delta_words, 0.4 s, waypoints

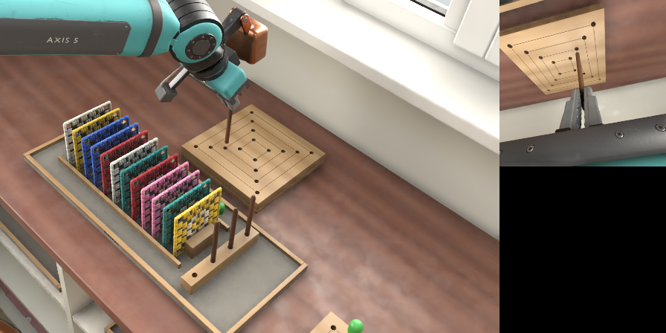R 37 646 823, 34 86 37, -74 0 68, 6. Camera 1593, 8 70 71, 99 -11 0

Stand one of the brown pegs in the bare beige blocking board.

R down 4 close 6
